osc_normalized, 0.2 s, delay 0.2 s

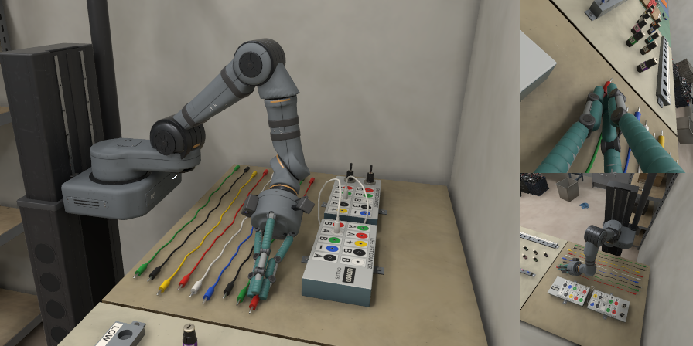R 496 -291 838, -2 -87 -50, -2 -50 87, 8. Base. Camera 670 -971 1340, -23 90 -36, 97 25 1

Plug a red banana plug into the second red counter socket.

[0.005, 0.025, 0.238, 0.138, -0.159, -0.169, 1.00, 0.000, 0.000, 0.000]
